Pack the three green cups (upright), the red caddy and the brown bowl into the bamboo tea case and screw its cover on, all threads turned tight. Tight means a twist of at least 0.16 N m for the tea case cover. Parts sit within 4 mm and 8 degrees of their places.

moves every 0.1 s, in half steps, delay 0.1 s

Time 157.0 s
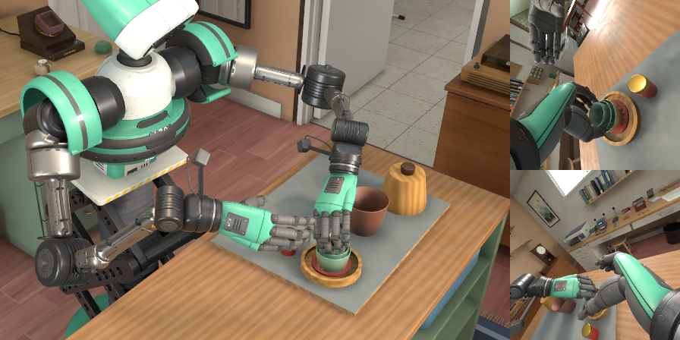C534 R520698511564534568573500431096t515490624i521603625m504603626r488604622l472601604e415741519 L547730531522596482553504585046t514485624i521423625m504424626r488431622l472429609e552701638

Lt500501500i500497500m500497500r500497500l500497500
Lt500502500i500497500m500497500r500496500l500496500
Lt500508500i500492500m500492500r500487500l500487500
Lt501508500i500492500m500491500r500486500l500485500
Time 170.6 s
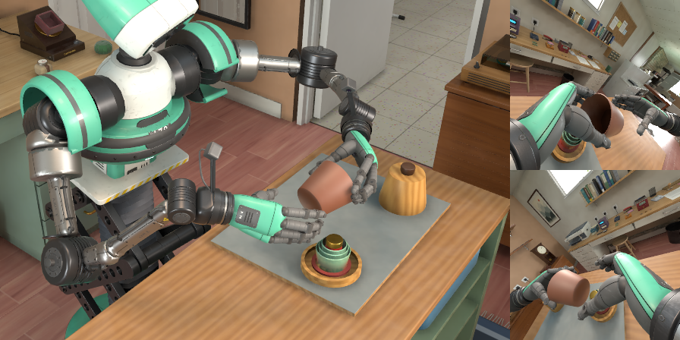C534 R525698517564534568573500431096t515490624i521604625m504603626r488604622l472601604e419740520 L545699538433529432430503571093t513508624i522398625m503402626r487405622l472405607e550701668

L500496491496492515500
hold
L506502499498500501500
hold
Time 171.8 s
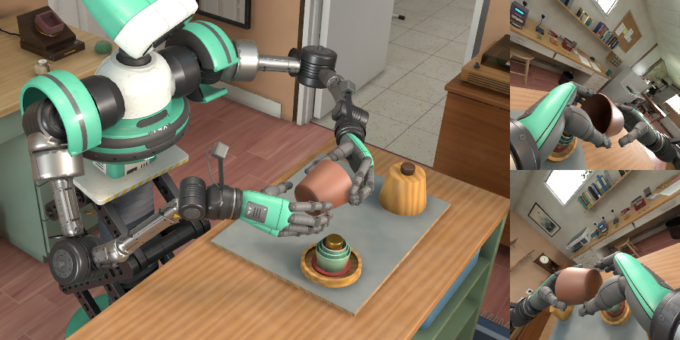C534 R533699527572524565567500426087t515497625i521595627m504602626r488601622l473597606e422746528 L544698537433523429427500568093t515508624i522398625m503403626r487406622l472405607e550701668

R523500515t500512502i500498500m500497500
Rr500496500l499500500
Ri500499500m500499500
R504504500
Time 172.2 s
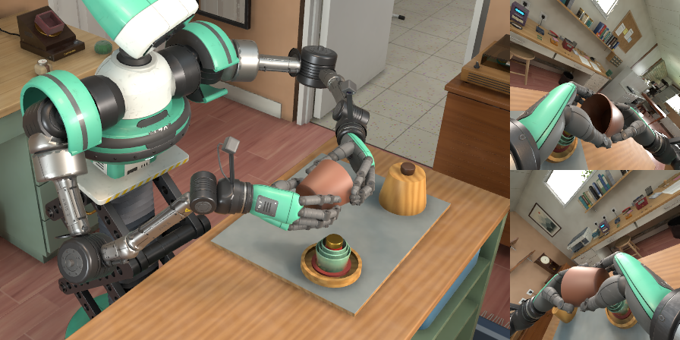C534 R535698529572524565567500426079t515502627i521593628m504599626r488598622l473595607e424746528 L544698537433523429427500568093t515508624i521398625m503403626r487406622l472405607e550701668

Rt501508501m500499500
Rt502520500i500493500m500496500
Rt502531499i500487501m500493501
Ri500487501
Rt503530498i500485500m500495500r500498500
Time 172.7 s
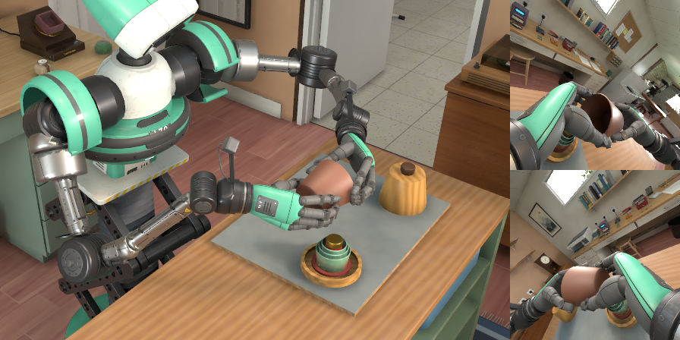C534 R535698529572524565567500426074t514504627i521593628m504594626r488597622l473595607e424746528 L545698537433523429427500568093t514508624i521398625m503403626r487406621l472405607e550701668

Rt503531498i499484500l500501499
Rt503530497
Ri499481500m500494500r500498500 Lt502466503i497516503m502513499r502505501
R505504497500502500500t504529497l499502499 Lt501485503i498507502m501506500r501502500
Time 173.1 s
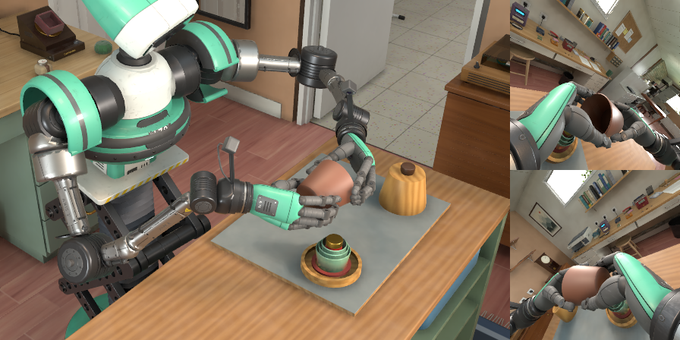C534 R535699529571524566568500426073t514506626i521594627m504594626r488595622l473592608e424746528 L545698537434523429427500568093t514508624i521398625m503403626r487406622l472405607e550701668

Rt504530497i499480500 Lt500500499i500499500m500499500r500499500
Lt500500499l500499500
Lt500501499i500498499m500499500r500499500l500498499
Lt500503499i500498499m500499500r500498500l500497499
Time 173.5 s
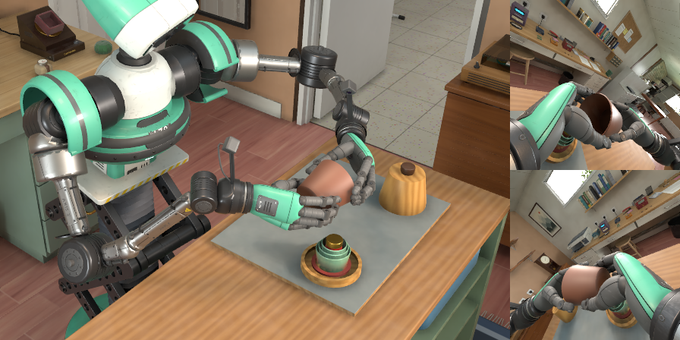C534 R536699529572524565567500426073t514506626i520594626m504594626r488594622l473591608e424746529 L544697537433523429427500568096t514508623i521395625m503400625r487404621l473405607e550701668

Lt500505498i500496498m500497500r500496500l500495498
R503500496 Lt500508497i500493496m501488497r501492500l500492496
Li500491495r501485497l499488493
Rt504530496i500479500m500493499r500499500l499502499 Li500491494
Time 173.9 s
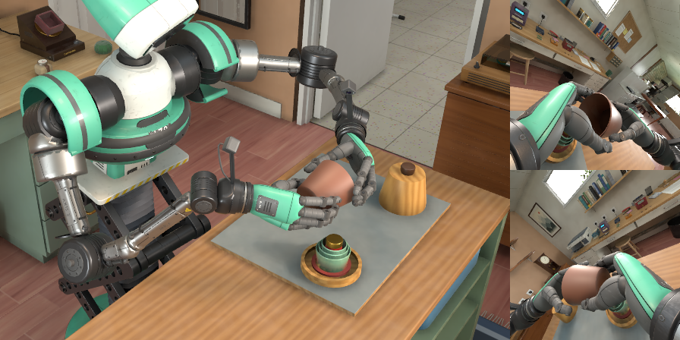C534 R536699529572524565567500426073t515506626i520594626m503594626r488594622l473591608e424746529 L544697537433522429427500568096t514515621i521393623m503393624r487397621l473399604e550701668

Lt501501500i500491494
R503502496 Li500498498r500498499
Li500502501
L520502513t500501500
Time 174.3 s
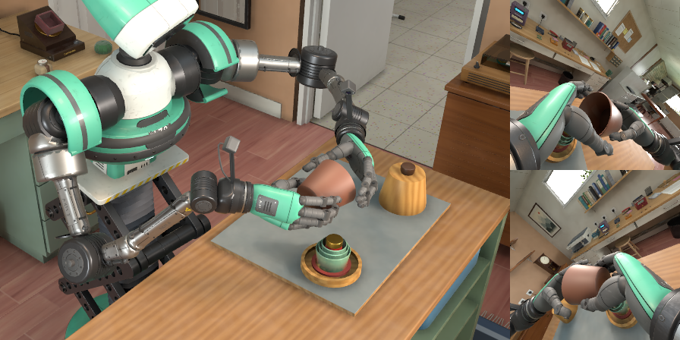C534 R536699529572524565567500426073t516507626i521594626m503594625r488593622l473590609e424746529 L544698537433523429427500568096t515517620i521386619m504388622r488387618l472391599e550701668

L539498530
L563496551502500499500
L578496566504500498500
R508500498489494501500 L577504569517496489500
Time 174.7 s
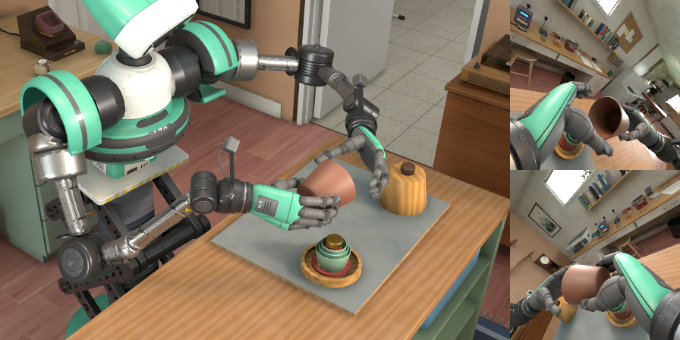C534 R536699529572524565567500426073t516507626i521594626m503594625r488593622l473590609e424746529 L555697547434524429427499568096t515518620i521388620m504388622r488387618l472391599e548702675

R515496499477486503500 L568514564536490478500
R521494501462476505500 L561522559548484471500
R525492501451470504500t501529497m501492500r500499500 L560528557552482470500
R529492504446468504500 L561530559552484470500
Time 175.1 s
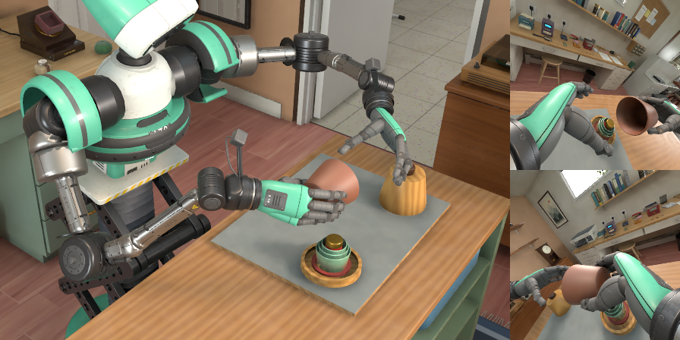C534 R539698530561543567578485439073t516507626i521594626m503594625r488593622l473590609e428738521 L568702561448556436420494560096t515518620i521388620m504388622r488387618l472391599e547695681

R531496504445466505500 L563530558552484470500
R531502504445466505500 L562530556552484470500
R527506504445466505500 L558532554551484468500e492474520
R521512503445468505500 L555532553551484468500
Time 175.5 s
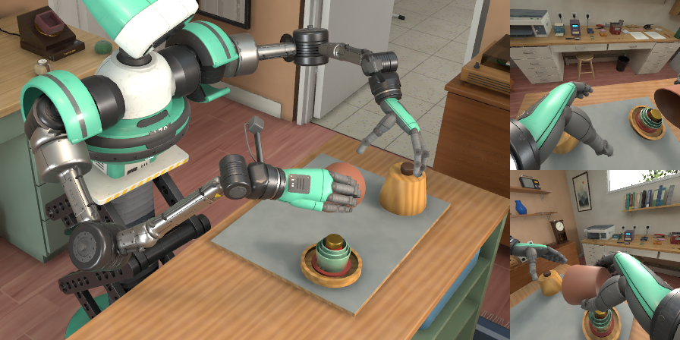C534 R544699532542571557591470470073t515507626i521594626m504594625r488592622l473590609e437726515 L582709575470586458412493546096t515518620i521388620m504388622r488387618l472391599e547691680

R520516504444468504500 L555534553552484470500
R518518504444466504500 L553534547548486471500
R513520504443466506500 L545538540544488476500
R511522504445466505500 L533536526533490481500
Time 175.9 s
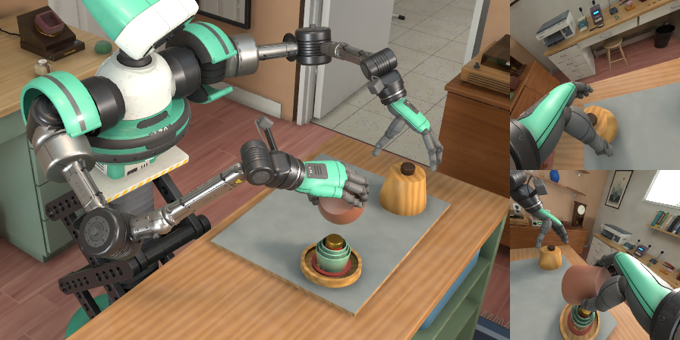C534 R546702532529589535595468502073t515507626i521594626m504594625r488592622l473590609e442718514 L592715586491598485407497535096t515518620i521388620m504388622r488387618l472391599e548691678

R509522504445466505500 L519532511524494486500
R508524507445466505500 L507522501513496491500
R507524505444466504500 L504512498505498497500
R504524504448468504500
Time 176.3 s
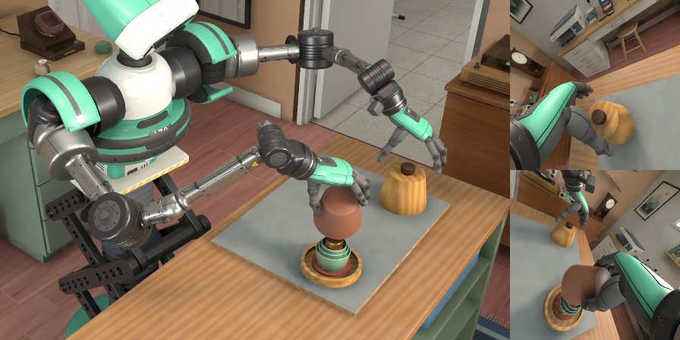C534 R546708532520598498589483541073t515507626i521594626m504594625r488592622l473591609e447709514 L595721590500600499405500530096t515518620i521388620m504388622r488387618l472391599e550692675

R504520504453472504500
R504518504463478503500
R505514502474484502500
R504508500486490503500
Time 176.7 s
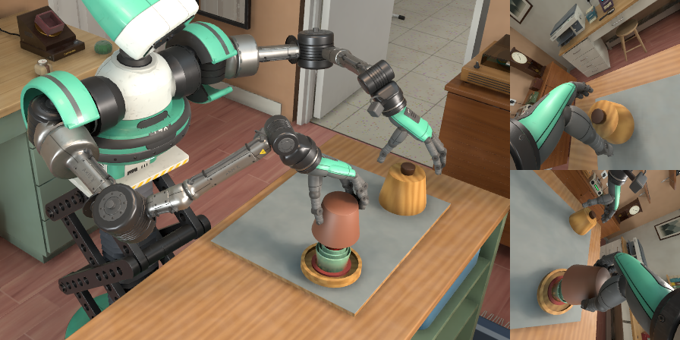C534 R546712533520594474581499558073t516507626i521594626m504594625r488592622l473591609e449706514 L595721590500600500405500531096t515518620i521388620m504388622r488387618l472391599e550692674

R504502498
hold
R504500498500500500500
R504502498 Lt500498501m500502501r500502501l500503502
R502518495499500498500 L504520498t500494503i500504503m500506503r500505503l500506504
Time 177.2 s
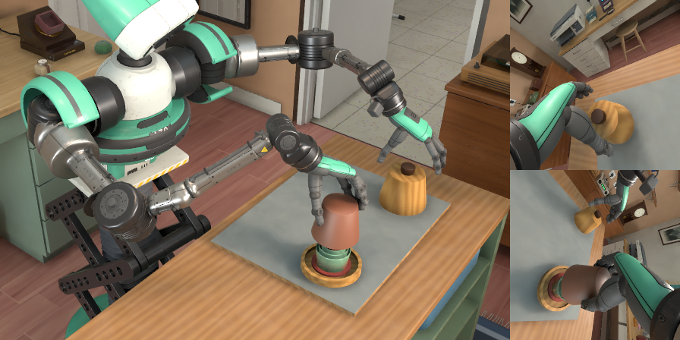C534 R546712533520594471580501560073t516507626i521594626m504594625r488592622l473591609e449706514 L595721590500600500405500531096t515518620i521388620m504388623r488387619l472391599e550692674

R500538491499500498500i499477500 L504544498t500494503r500505503
R499556489497500499500 L502552499t500494502i500507503m500505501r500505502
R501564493 L503542496t500493502m500501500r500504501
R502558495499500498500 L503528496t500498500m500501500r500502500
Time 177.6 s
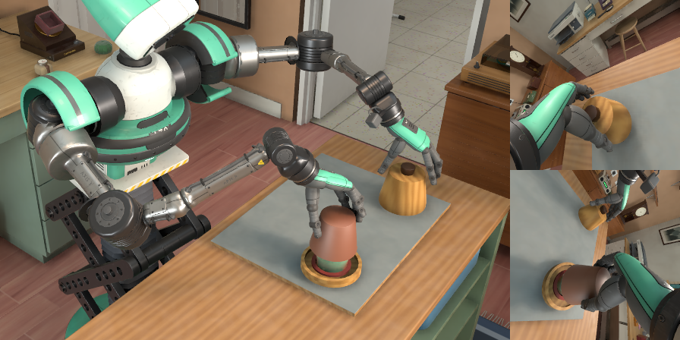C534 R545722531521593470580502560073t516506626i521594626m504594625r488592622l473591608e445712513 L595730590500600500405500531096t515511623i521395624m504395625r488394622l472396603e549694676

R504546498 Lr500501500
R504534498 Lm500501500
R504526498 Lt500501500
R505514497
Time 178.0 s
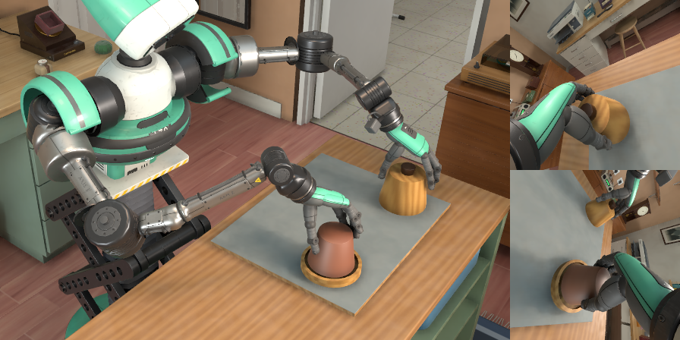C534 R545730531522593470580501560073t516506626i521594626m504594625r488592622l473591608e444715514 L595731590500600500405500531096t515510623i521395624m504395625r488395622l472396603e549694676

hold
hold
R504504498t502527497i499480500m500493500 Lt500497501i500498499m500502500r500501500
Rt501512500i499491501m500497500l500501500 Lt500492501i500501501m500506500r500505500l501503502
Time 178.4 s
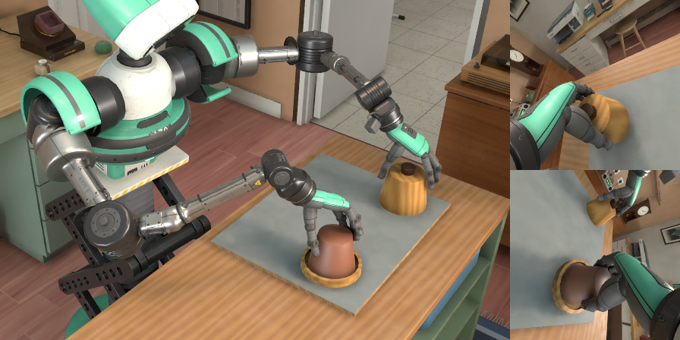C534 R545731531522593470580501560073t516506626i521594626m504594625r488592622l473592608e443716514 L595731590500600500405500531096t515510624i521395624m504396625r488395622l472396603e549694676

Rt500499500i500501500m500501500
Rr500501500 Lt500499500m500506500r500505500
R504502496t500499500i500501500m500502500r500502500l500502499 Li500503501m500506500r500505500l500502501
Rt500499500i500502500m500502500r500503500 Li500505501m500501501r500505500
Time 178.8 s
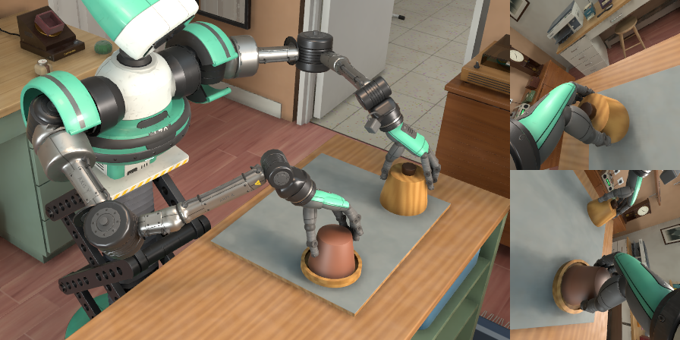C534 R545731531522593470580501560077t516504626i521596626m504596625r488593622l473593608e443716514 L595731590500600500405500531092t515506624i521396625m504402625r488401622l472400604e549694676

Rt500497501m500504500r500505500l500504499 Lm500499500r500505500l500502501
Rt499491499i500506499m500506500r500508500l500507497 L504502498i500504500r500505500
Rt499491499i500504500r500507500l500507497 Li500503500r500505500
Rt500493499 Li500503499r500505500l500501501
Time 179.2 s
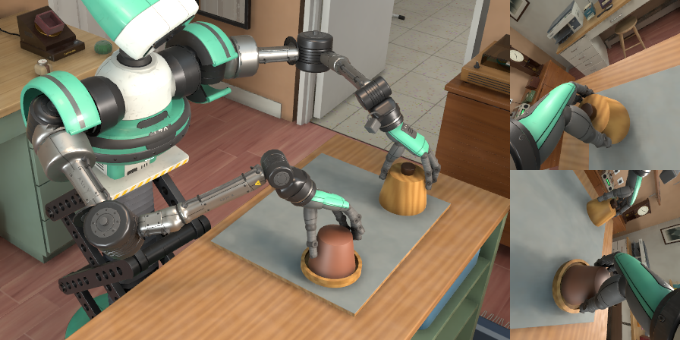C534 R545731531522593470580501560090t515497625i521602625m504602625r488601622l473599605e443716514 L595731590500600500405500531090t515507624i520403626m504402625r488408621l472402605e549694676

Rt500495499 Li501504499r500505500
Lt500495501i501500500m500502500r500498500l500504502
Lt500480503i500506502m500506501
Ri500502499 Lt501466501i499514502m500509500
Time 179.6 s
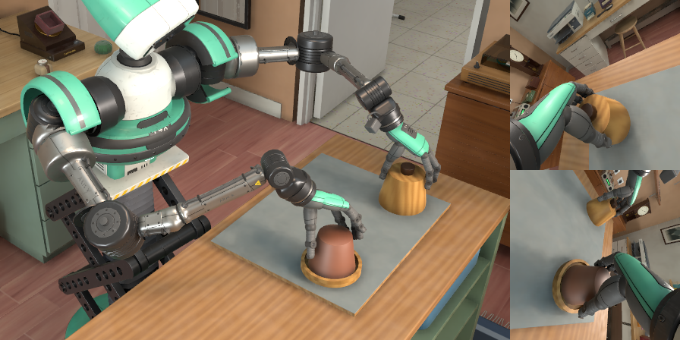C534 R545731531522593470580501560094t515492624i521600626m504602625r488602622l473600604e443716514 L595731590500600500405500531087t515505625i521403625m504403625r488408621l473405607e549694676

Lt501461499i499520501m500511500r500501500
R504482498501502502500 L501484493500494500500i499522502m500512500r500505500
R502454495501506502500 L496456488500486500500m500514500r500506500l500501500
R482430482502512499500e486462476 L477442462500476500500r500505500e508476480
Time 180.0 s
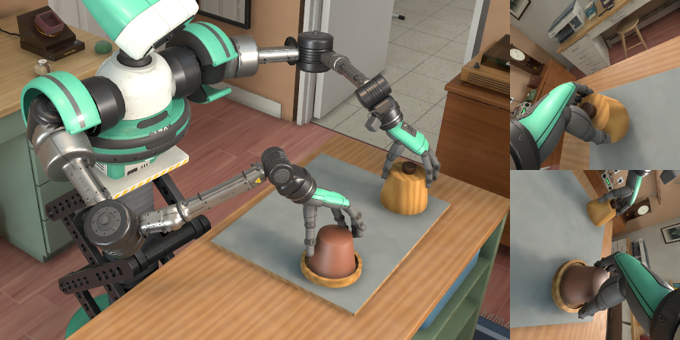C534 R545726531520593469581501558094t515492624i521598627m504602625r488602622l473600604e444714513 L594727589500600499403500526084t516501625i521403626m504402625r487408621l473406607e550693674

R456424466502516499500 L449448429500468500500i499522501r500502500e517478445
R431438447503516501500 L431458407503466501500e519480417
R414464436501516502500 L427464402503464501500
R407480430501516502500 L429464402501464502500e505470394
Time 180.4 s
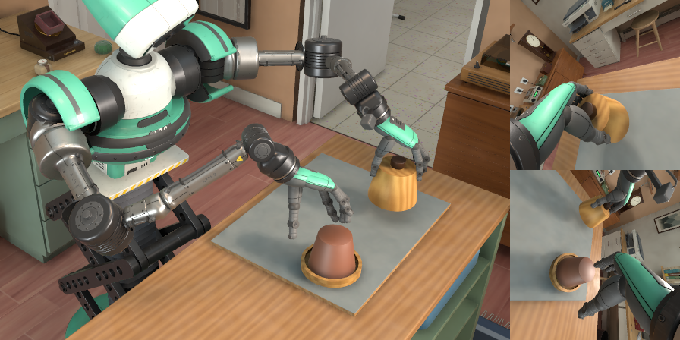C534 R534713523518593468587500549094t515492624i521598627m504602625r488602622l473600604e439710508 L583717576500600500400500506084t515502625i521403626m503403625r487408621l473407607e553691660

R405484431503518501500 L426466401501464502500e496444397
R405484431503518501500 L426464401501466502500e482418402
R403484432502516504500 L425464403500466500500e467406402
R410486436501516502500 L427464402500464500500e451408402
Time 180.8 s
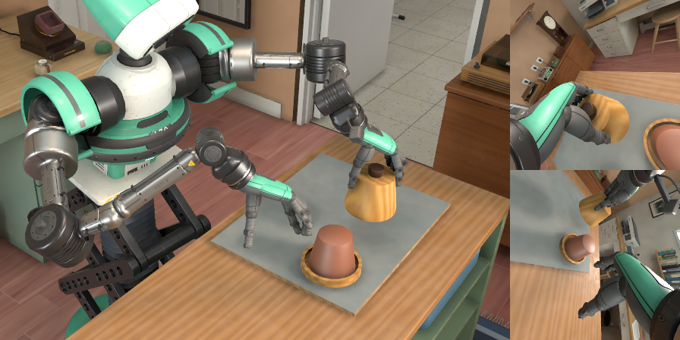C534 R513709509514593467593500538094t515492624i521598627m504602625r488602622l473600604e421710501 L568709556500600500402500479084t516502625i521403626m503403625r487408621l473407607e552682634

R420494442501514502500 L427466402501464502500e436414402
R442504455501510502500 L430476405501468502500e423428409
R465514470503508501500 L438492412500472500500e422444420
R485520483 L459518436501476502500e442470446
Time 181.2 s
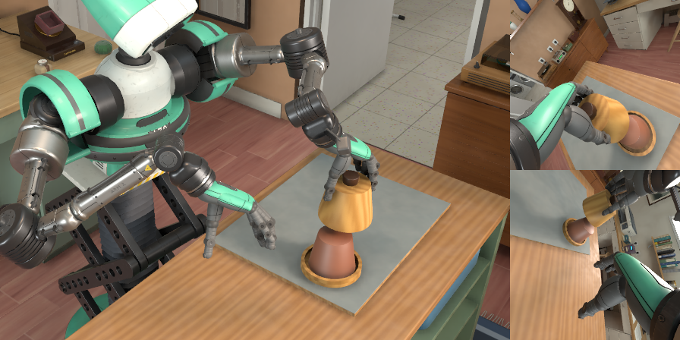C534 R496709498510594467596500529094t515492624i521598627m504602625r488602622l473600604e402710499 L550703535501600500412501453084t515502625i521403626m503403625r487408621l473407607e533665604

L480526461498482501500e471478483
L496530482498490501500e496482506
Lt500465499m502513500e509480518
hold
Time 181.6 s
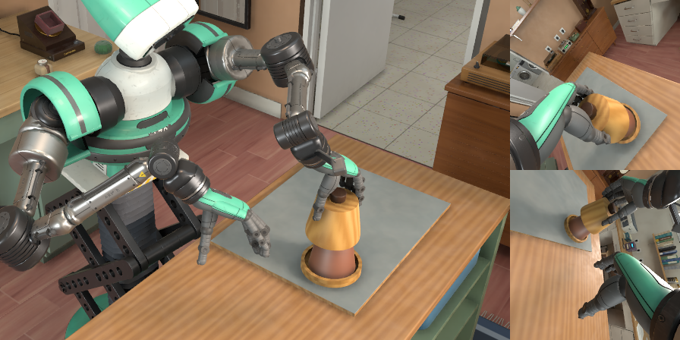C534 R496710497510594467596500528094t515492624i521598627m504602625r488602622l473600604e401710499 L547707531501600500416500445084t515502625i521403626m503403625r487408621l473407607e527665598

hold
hold
hold
L508532494499500503500e516480523
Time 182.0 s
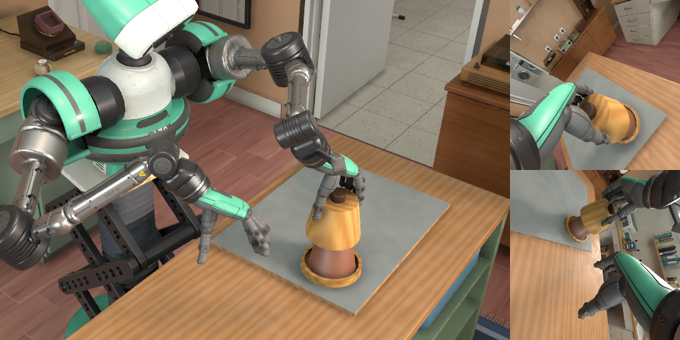C534 R495710497510594467596500528094t515492624i521598627m504602625r488602622l473600604e401710500 L547707531501600499416500446084t515502625i521403626m504403625r487408621l473407607e527665598

L513562494497500504500e521484530
L511576495496500506500
L506570495496500506500
L504554496
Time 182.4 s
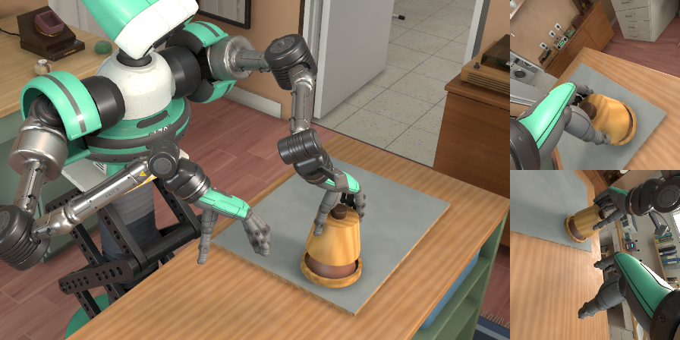C534 R496710497510594467596500528094t515492624i521598627m504602625r488602622l473600604e401710500 L549721531497600497416496446084t515502625i521403626m504403625r487408621l473407607e530669600

L504534494
L506518495498500501500
L506510495500500500500
L501512493504498496500
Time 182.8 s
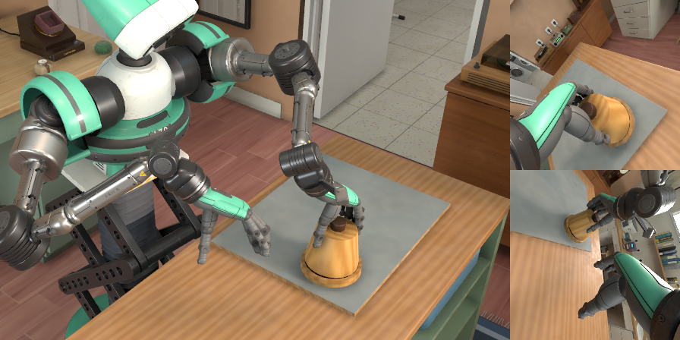C534 R495710497510594467596500528094t515492624i521598627m504602625r488602622l473600604e401710500 L549725531497600496416495446084t515502625i521403626m504403625r487408621l473407607e531671600

L495516489506500490500
L496512488505500493500i498522501r501502501
hold
L503508492
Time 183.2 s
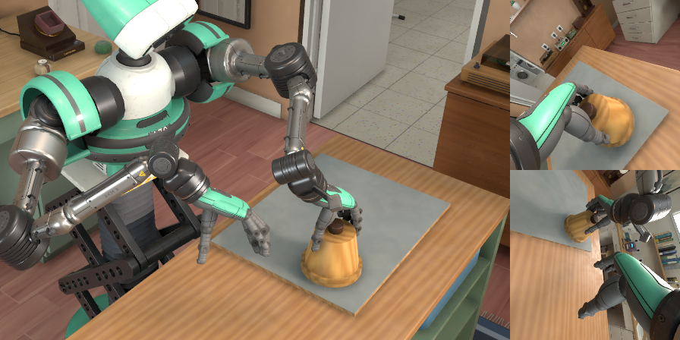C534 R495710497510594467596500528094t515492624i521598627m504602625r488602622l473600604e401710500 L548726531502600500416502445084t515502625i521404626m505403626r488408622l473407607e529671598

Lt502465499r501505500
L503508492501504502500
L502510495499522503500
L502512495500546504500m500512500r501503500
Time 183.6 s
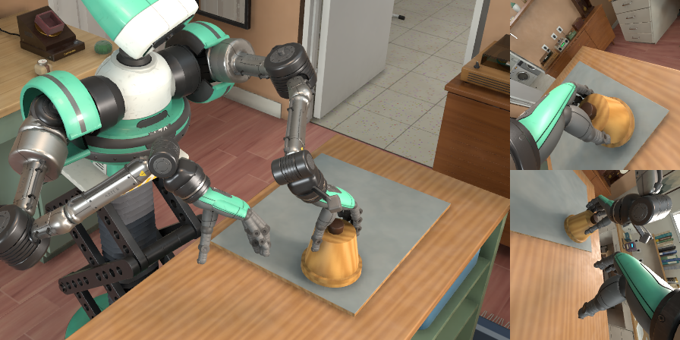C534 R495710497510594467596500528094t515492624i521598627m504602625r488602622l473600604e401710500 L548726531502600500413502451084t515502625i521404626m504403626r488409622l473407607e530671599

L502514495500570504500e550458573
L500514496499586503500r501501500e552458586
L501514497499596503500e554462598
L502514499499602503500e554474609
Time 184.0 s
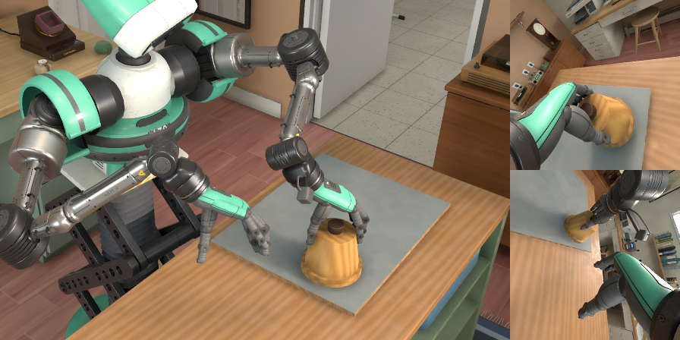C534 R495710498510594467596500528094t515492624i521598627m504602625r488602622l473600604e401710500 L548727531501600500400501507084t516502625i520404626m504403625r488409622l473407607e539666612

L502514499499604503500t500465499r501503500e549486607
L503514501501604502500e543498604
L503512501501604502500e536506598
R504502496 L503512501501602502500
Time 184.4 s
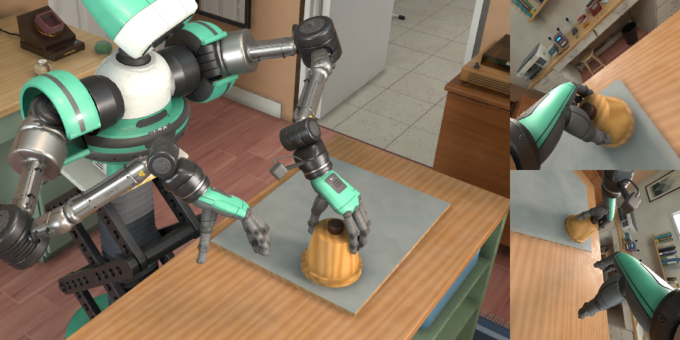C534 R495710498510594467596500528094t515492624i521598627m504602625r488602622l473600604e401710500 L547727531501600500432501573084t516502625i520404626m504403625r488409622l473407607e548667629

L505512502501598502500t499465499r501501500
L507512501501594502500
L507510501501590502500
L509510500500588500500r500503500
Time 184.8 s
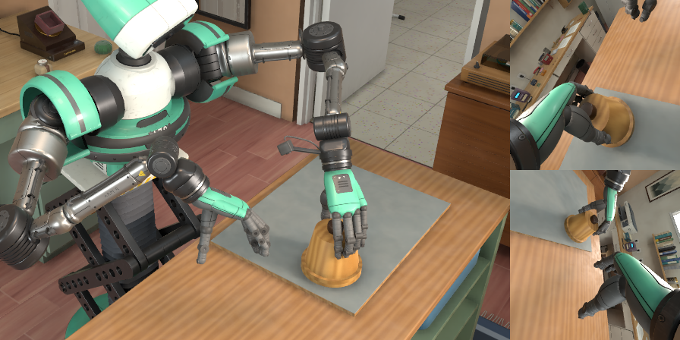C534 R495710497510594467596500528094t515492624i521598627m504602625r488602622l473600604e401710500 L547727532500600500493500600084t516502625i520403626m504403625r488408622l473407607e551676636

L512510501500592500500
L513510500500598500500
L514510497500594500500
L514510497500582500500
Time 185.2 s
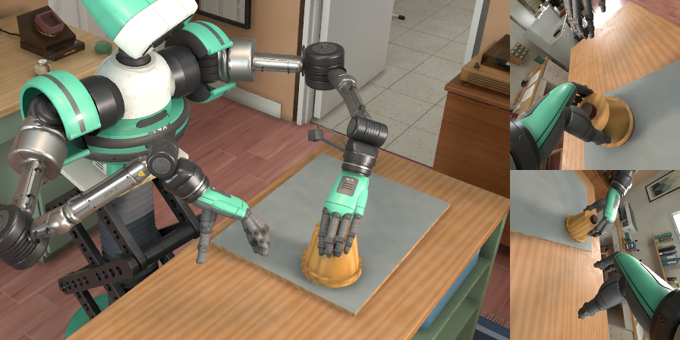C534 R495710497510594467596500528094t515492624i521598627m504602625r488602622l473600604e401710500 L547727532501600500557500582084t516502625i521403626m504403626r488409622l473407607e550686628

L515510495500570500500
L518510491500564500500t498466499r501502501
L518510491500550500500
L516510492500526500500r501504500
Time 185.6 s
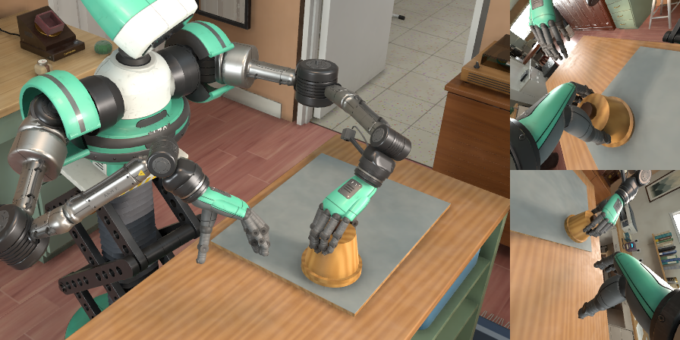C534 R495710498510594467596500528094t515492624i521598627m504602625r488602622l473600604e401710500 L547727532500600500587500549084t516502625i521403626m504403626r488408622l473407607e544688614

hold
hold
Lt498473500i499518501m501510500l500501501
Lt499490501i499507501m500504500r500501500l500500501
Lt500501500i500499500m500499500r500499500
